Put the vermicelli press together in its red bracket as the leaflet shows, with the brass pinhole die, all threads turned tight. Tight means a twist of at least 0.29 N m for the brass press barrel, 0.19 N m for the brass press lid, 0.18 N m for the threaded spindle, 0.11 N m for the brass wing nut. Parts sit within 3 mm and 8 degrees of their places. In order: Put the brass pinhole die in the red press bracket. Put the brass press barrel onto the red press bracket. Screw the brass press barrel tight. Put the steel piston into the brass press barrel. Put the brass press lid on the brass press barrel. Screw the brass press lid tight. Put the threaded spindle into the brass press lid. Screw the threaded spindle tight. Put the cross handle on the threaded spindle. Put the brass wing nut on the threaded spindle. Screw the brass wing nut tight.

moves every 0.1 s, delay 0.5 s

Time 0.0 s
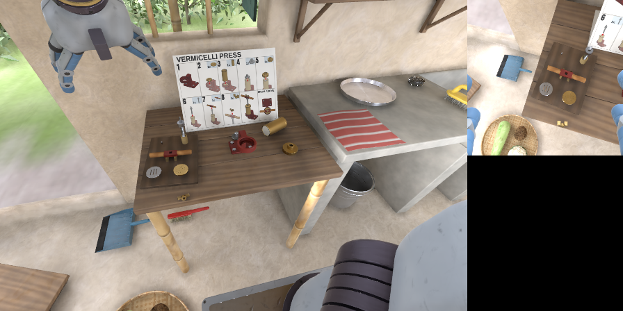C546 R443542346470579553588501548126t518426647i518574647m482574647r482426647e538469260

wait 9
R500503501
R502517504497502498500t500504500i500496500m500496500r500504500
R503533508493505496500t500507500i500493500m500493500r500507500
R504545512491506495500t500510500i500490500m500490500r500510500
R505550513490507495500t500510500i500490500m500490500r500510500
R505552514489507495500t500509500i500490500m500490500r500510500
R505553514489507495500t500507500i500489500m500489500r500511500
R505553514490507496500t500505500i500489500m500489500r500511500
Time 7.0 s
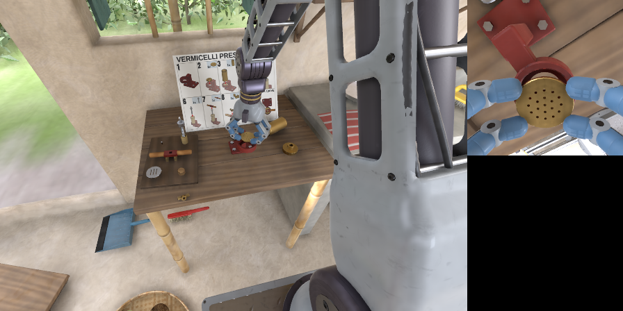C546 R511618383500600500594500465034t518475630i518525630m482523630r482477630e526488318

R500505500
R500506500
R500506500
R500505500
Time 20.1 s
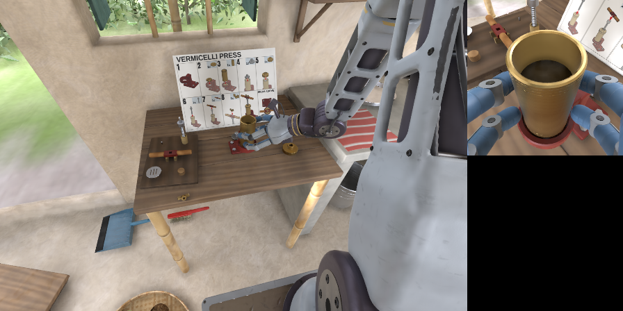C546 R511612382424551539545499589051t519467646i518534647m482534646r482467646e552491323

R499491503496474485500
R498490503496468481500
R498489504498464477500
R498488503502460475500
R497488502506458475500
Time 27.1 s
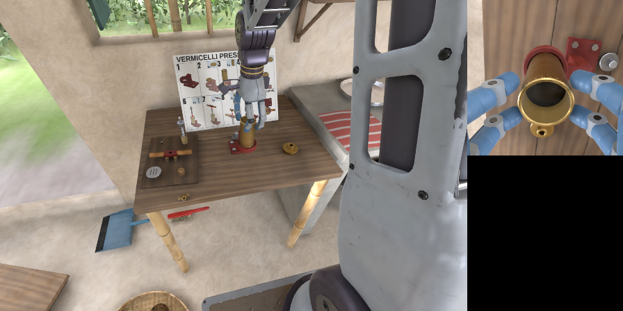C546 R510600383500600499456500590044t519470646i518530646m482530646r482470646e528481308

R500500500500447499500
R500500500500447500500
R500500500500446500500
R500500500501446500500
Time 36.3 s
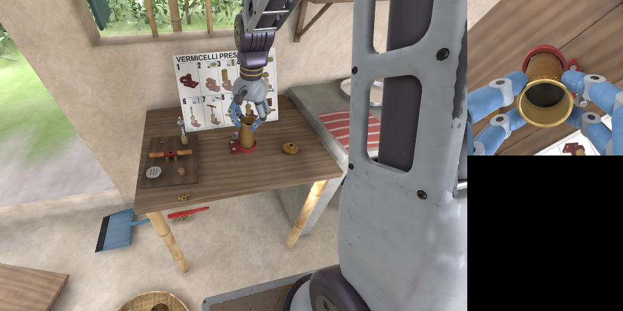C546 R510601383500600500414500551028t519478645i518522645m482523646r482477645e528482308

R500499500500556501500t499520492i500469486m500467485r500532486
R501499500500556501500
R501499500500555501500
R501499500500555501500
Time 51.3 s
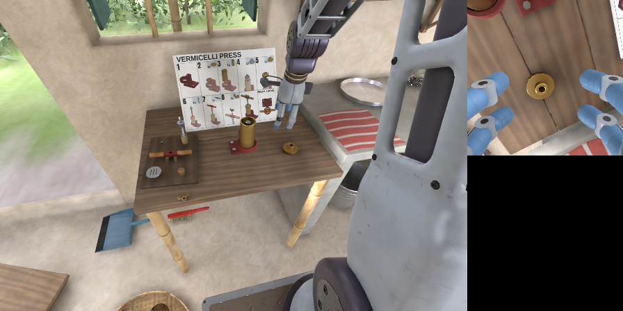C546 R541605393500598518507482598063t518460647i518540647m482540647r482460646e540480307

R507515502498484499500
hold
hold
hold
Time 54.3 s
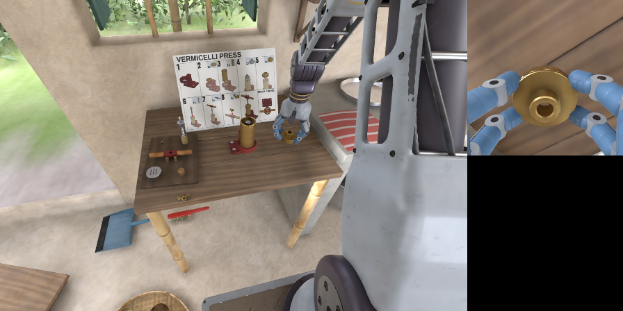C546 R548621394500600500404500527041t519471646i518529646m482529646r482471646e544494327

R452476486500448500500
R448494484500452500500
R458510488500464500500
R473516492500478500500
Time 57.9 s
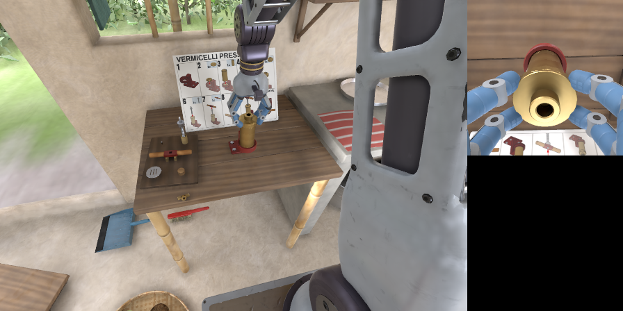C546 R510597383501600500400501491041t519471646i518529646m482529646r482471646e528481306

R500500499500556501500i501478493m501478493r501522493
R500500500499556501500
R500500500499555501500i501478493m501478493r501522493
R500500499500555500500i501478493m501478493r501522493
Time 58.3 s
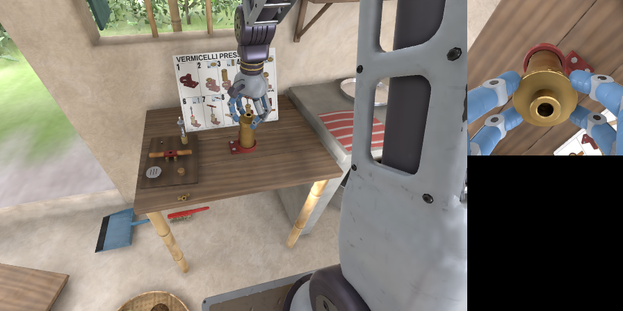C546 R510597383501600500427500568041t519471646i518529646m482529646r482471646e528481306

R500500499500556500500i501478493m501478493r501522493
R500500499500556501500i501478493m501478493r501522493
R500500500500556501500i501478493m501478493r501521493
R500500500500556500500i501478493m501478493r501522493
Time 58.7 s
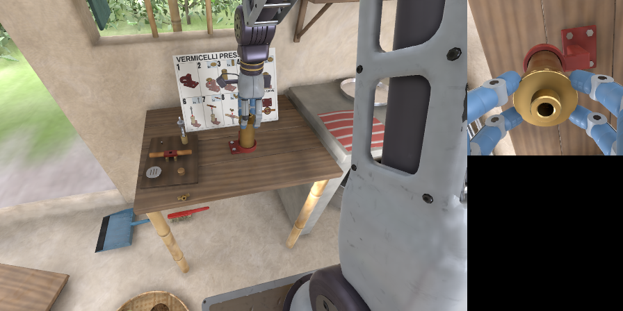C546 R510597383500600500502500600041t519471646i518529646m482529646r482471646e528481306

R500500499500556500500i501478493m501478493r501522493
R500500499500556501500i502478493m502478493r502522493
R500500499500555501500i502478493m502478493r502522493
R500500500500555501500t499515495i502478493m502478493r502522493
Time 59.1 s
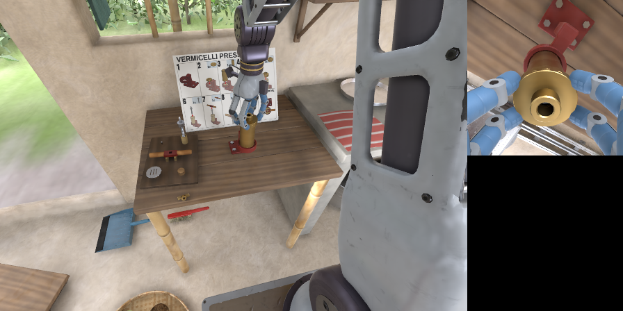C546 R510598383500600500576500565042t519471646i518529646m482529646r482472646e528481306

R500500500500555501500i502478493m502478493r502522493
R500500499500548500500i502478493m502478493r502522493
R500500499500538500500t499516495i502478493m502478493r502522493
R500500500500522500500t499517495i502477493m502477493r502524493
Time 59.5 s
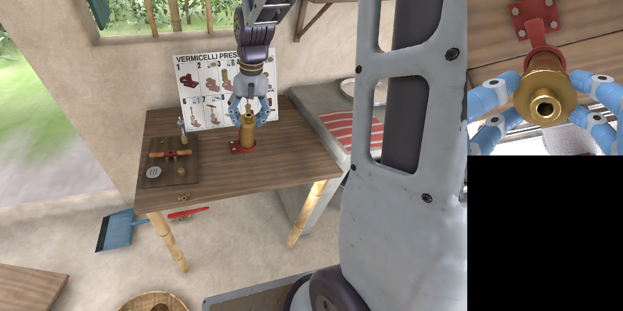C546 R510598383501600500599499487042t519471646i518529646m482529646r482471646e528481306

R500499500500508500500t499518495i502476493m502476493r502525492
Ri502476493m502476493r502525492
Ri502476493m502476493r502525492
R500500499t499513496i501482495m501482495r501519495
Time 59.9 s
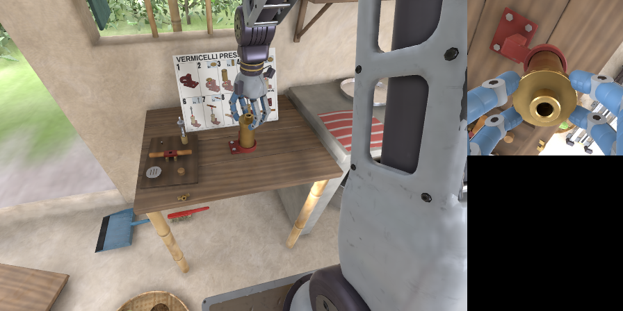C546 R510598383501600500561499421042t519471646i518529646m482529646r482471646e528481307

R500501499501498500500t500504499i501494499m501494499r501507499
R500502499501494500500t500499500i500501500m500501500r500500501
R500502500500484500500r500499500
R500502500500472500500i500501500m500501500
R500502500500459500500t500499500r500500499
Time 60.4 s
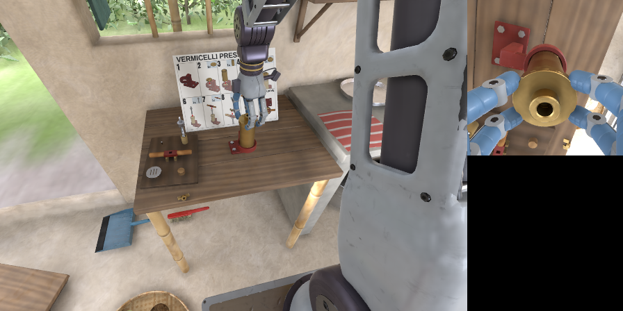C546 R510598383501600499544499410041t519471646i518529646m482529646r482471646e528481307

R500501500500450500500t500497500i500502500m500503500r500498499
R500501500500447500500t500497500i500503500m500504500r500498500
R500500500500447499500t500497500r500498500
R500500500500446499500t500499500i500501500m500501500
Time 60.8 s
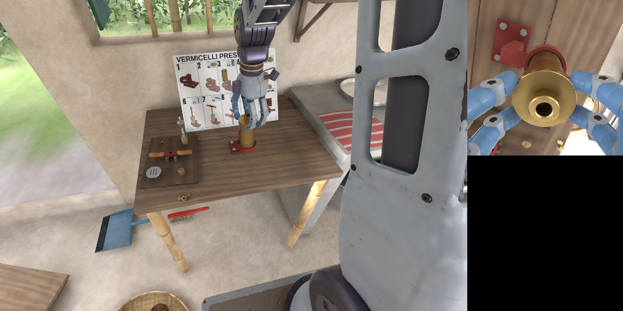C546 R510598383501600500554500416045t519469646i518530646m482530646r482469647e528481307

R500500500500446500500i500501500m500501500r500499500
R500500500500447500500
R500500500500447500500t499500500
R500500500500446500500r500499500
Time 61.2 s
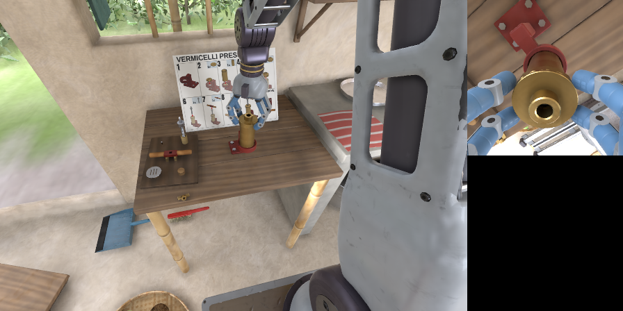C546 R510598383500600500595500470050t519467646i518533646m482533646r482467646e528481307

R500500500500446500500m500501501
R500500500500446499500
R500500500500446499500
R500500500500447500500
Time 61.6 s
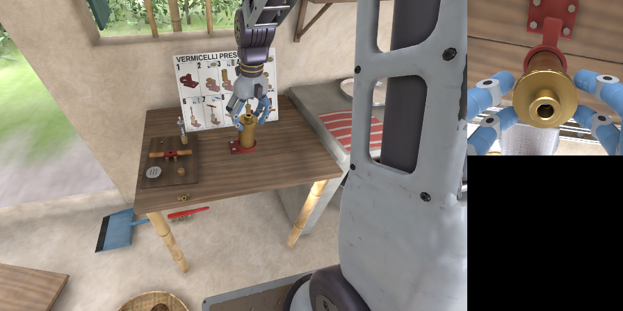C546 R510599383500600500588500548052t519465646i518534646m482534646r482466646e528481307

R500500500500447500500
R500500500500446500500
R500500500500446500500
R500500500500447499500
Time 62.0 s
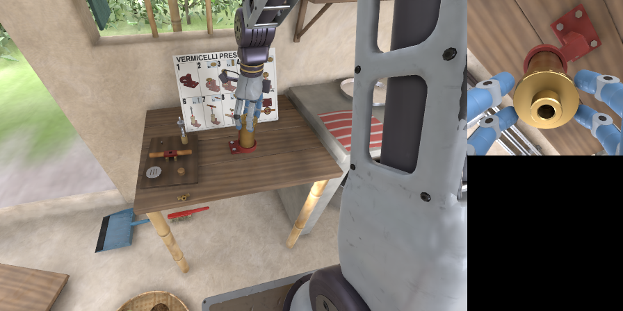C546 R510599383501600500525500597053t518465646i518534646m482535647r482466646e528481307

R500500500500447499500
R500500500500446500500
R500500500500446500500
R500499500500446499500
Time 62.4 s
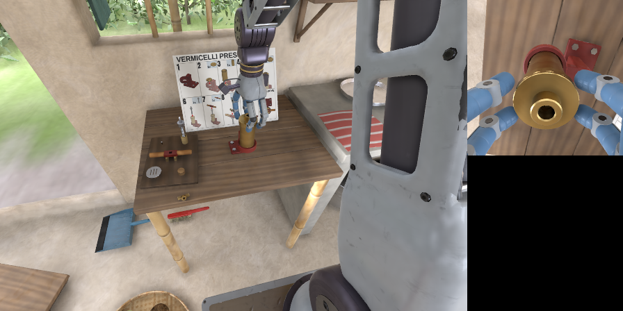C546 R510599383500600500447500585053t518465646i518534646m482535647r482465646e528481307

R500500500500446499500
R500500500500447500500
R500500500500447500500
R500500500500446500500
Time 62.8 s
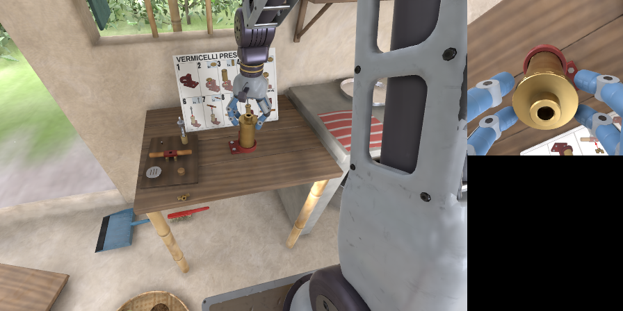C546 R510599383500600500402500520053t518465646i518534646m482535647r482465646e528481307

R500500500500447499500
R500500500501453499500
R500500500501462500500
R500500500500478500500
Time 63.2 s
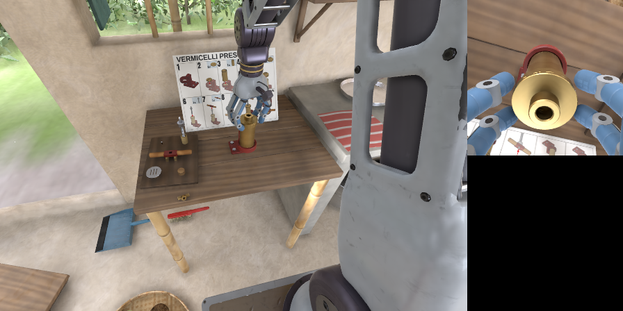C546 R510598383500600500418500443053t518465646i518534646m482535647r482465646e528481307

hold
hold
hold
R500500500500503500500t500503501i500497501m500496500r500503501
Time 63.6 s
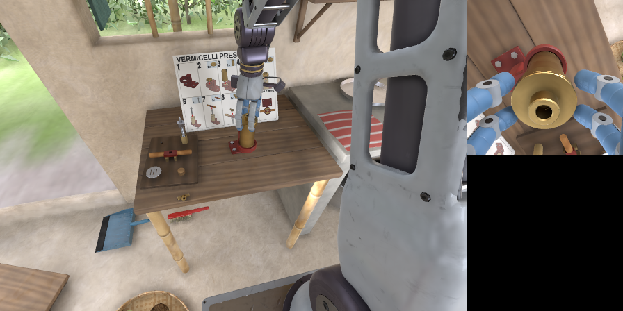C546 R510598383501600500481500402053t518465646i518534646m482535647r482465646e528481307

R501500500500508501500t500504501i500496501m500495500r500504501
R501500501500520501500t500505500i500495500m500495499r500505500
R500500500500532501500t500502500i500499500m500498500r500501500
R499500500499544500500t500509498i500487497m500486497r500513497
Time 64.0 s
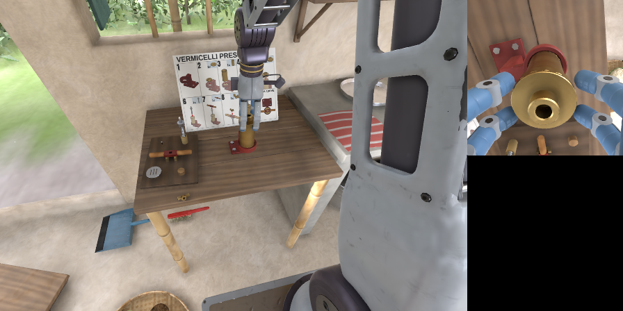C546 R510598383500600500500500400053t518465646i518534646m482535647r482465646e528481307

R500500500499553500500t500518494i500475492m500474492r500526492
R500500500500557500500t500523492i500469488m500468488r500532488
R500500500500558501500t500519494i500473491m500473491r500527491
R500499500500558501500t500516496i500477493m500476493r500523493
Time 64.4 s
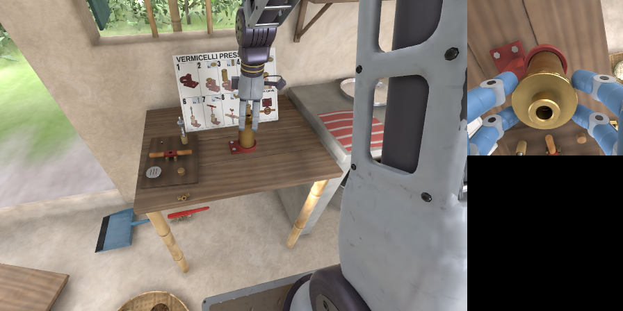C546 R511598383500600500485500401046t518469647i518531647m482532647r482468647e528481307

R500499500499558501500t500514496i500479494m500479494r500521494
R500499500499558501500t499513496i500481494m500480494r500519494
R500499500500558500500t499512497i500482495m500482495r500518495
R500499500500558500500t499511497i500483495m500483495r500517495
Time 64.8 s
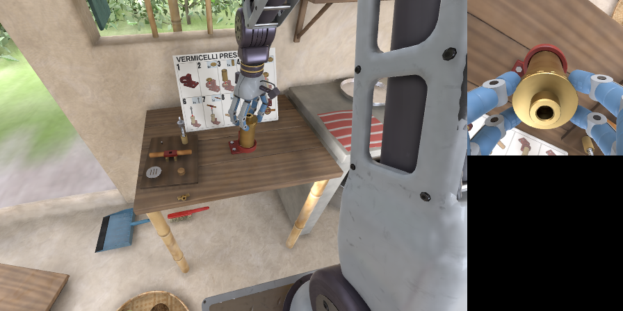C546 R510599383500600500422500438041t519471646i518529646m482529646r482471646e528481307

R500499500500558501500
R501499500500558501500m500483496r500516496
R501499500500557501500
R500499500500557501500
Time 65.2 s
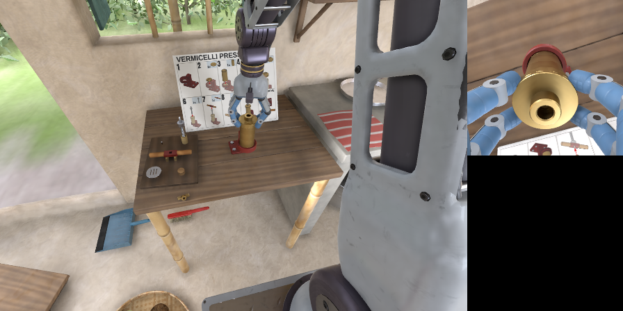C546 R510599383500600500402500520041t519471646i518529646m482529646r482471646e528481307

R500500500500558501500
R501500500500558501500
R501499500500558501500
R500499500500558501500
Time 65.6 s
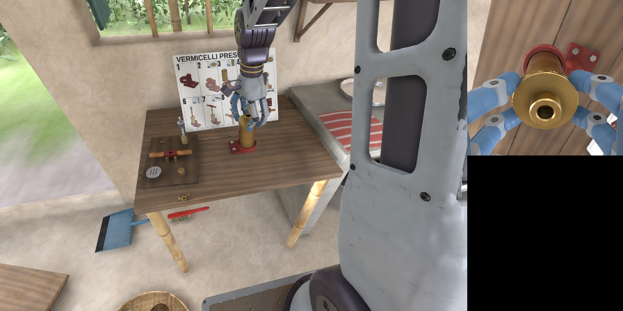C546 R510599383500600500453500588042t519471646i518529646m482530646r482471646e528481307

R500499500500558501500
R501499500500557501500
R501499499499557500500
R500500499499558500500
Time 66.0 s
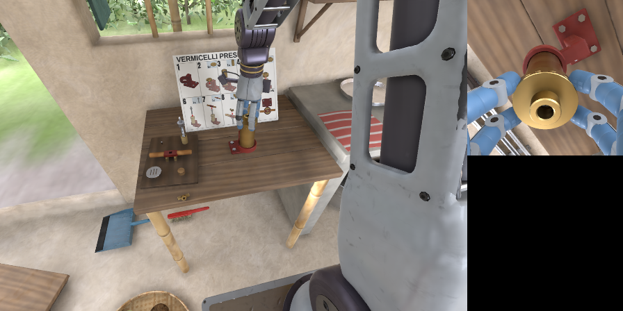C546 R510599383500600500536500593042t519471646i518529646m482530646r482471646e528481307

R500500499500558501500
R500499499500558501500
R500499500500556500500
R500500500500549500500
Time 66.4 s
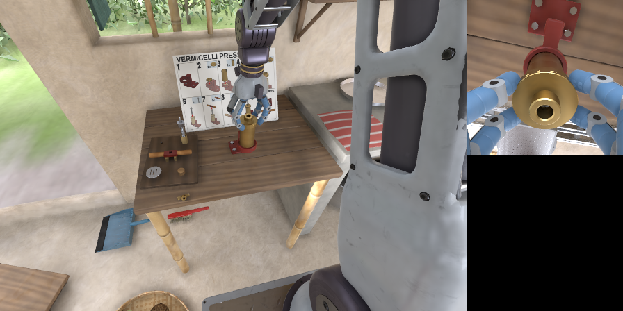C546 R510599383500600500595500532042t519471646i518529646m482529646r482471646e528481307

R500499500500539500500
R500499500500522500500
R500499500500507500500
hold
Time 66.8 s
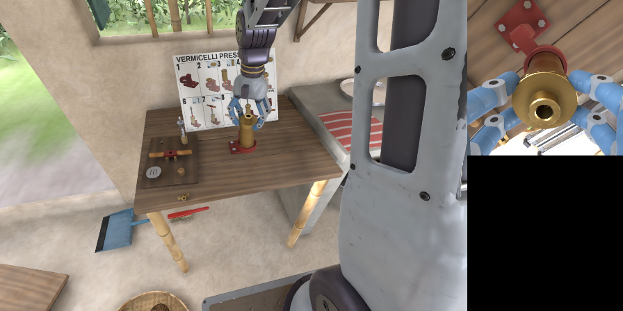C546 R510599383499600500585500448042t519471646i518529646m482529646r482470646e528481307

hold
hold
hold
hold
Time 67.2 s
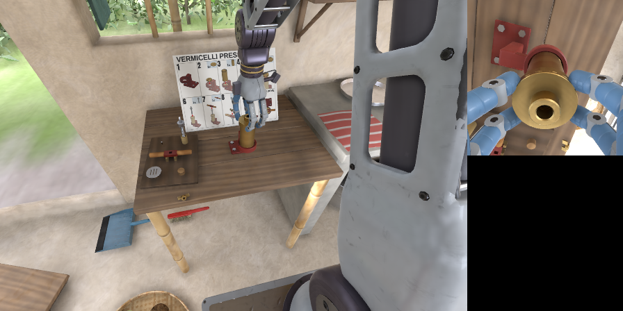C546 R510599383500600500544500410042t519471646i518529646m482529646r482471646e528481307

R500498500
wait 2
R500498500500498500500t500506499i500492498m500491498r500509498
R500498500500494500500t500499500i500499500m500499500r500501500
R500498500501483500500i500501500m500501500r500499500
R500499500501472500500
R500499500500462500500t500499500i500501500m500501500r500499500
R500500500500455499500
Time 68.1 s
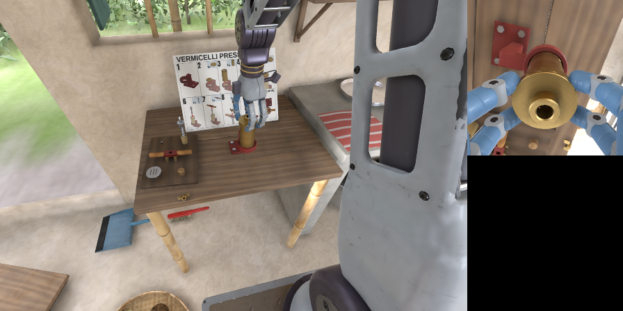C546 R510599383500600500544500410042t519471646i518529646m482529646r482470646e528481307

R500500499500452499500t500496500i500503500m500503500r500497500
R500500499500451500500t500497500m500504500r500497500
R500500500500451500500m500503500r500498500
R500500500501451500500
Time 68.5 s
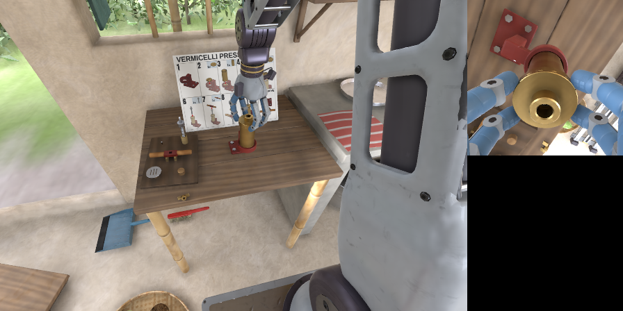C546 R510599383500600500570500428046t519469646i518531647m482532647r482468647e528481307

R500500500501451500500i500501500
R501500500500451500500
R500500500500451499500
R500500500501451499500
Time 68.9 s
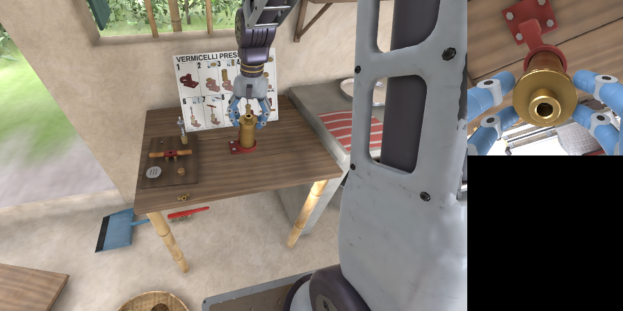C546 R510599383500600500600500492051t519466646i518533646m482534647r482466647e528481307

R500500500500451500500
R500500500500452500500
R500500500500457500500
R500500500500464500500
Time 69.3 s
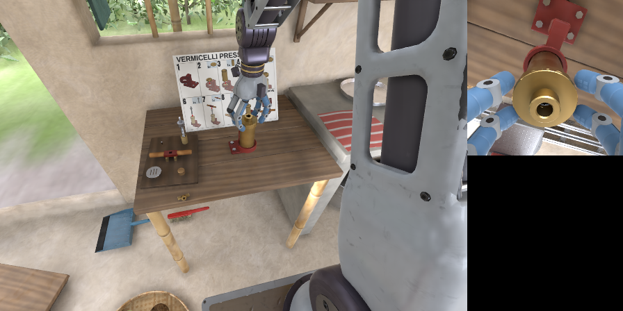C546 R511599383500600500579500562052t519466647i518534646m482535647r482466647e528481307

R500500500500478500500
R500500500
hold
hold
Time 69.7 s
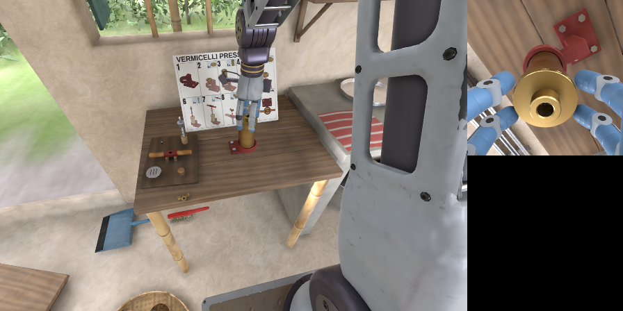C546 R510599383500600500518500598053t519466647i518534646m482535647r482466647e528481307

hold
hold
hold
R500501500
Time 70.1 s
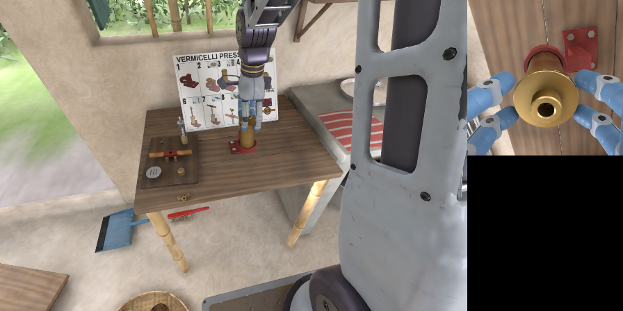C546 R510599383499600500491500600053t519466647i518534646m482535647r482466647e528481307

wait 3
R500500500500503499500t500503500i500497500m500497500r500504500
R500500500501508499500t500505500i500495500m500495500r500505500
R499500500501519500500r500505500
R500500500500531501500t500504500i500495500m500495500r500504500
R500500500500537501500t500509498i500487497m500487497r500514497
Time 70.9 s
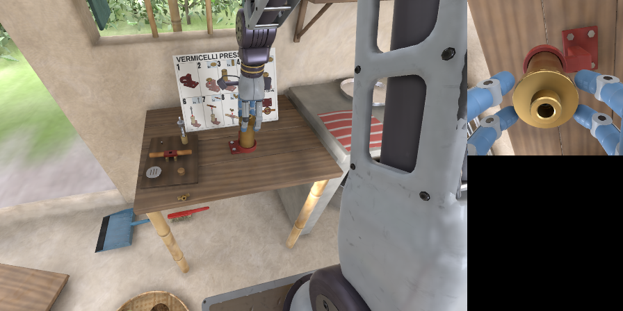C546 R510599383499600500491500600053t519466647i518534646m482535647r482466647e528481307

R500500500500540500500t500518494i500474491m500473491r500527491
R500500500500541500500t500522492i500469488m500469488r500532487
R500500500500540501500t499518494i500473491m500473491r500527490
R500499500500540501500t499515495i500477493m500477493r500524492
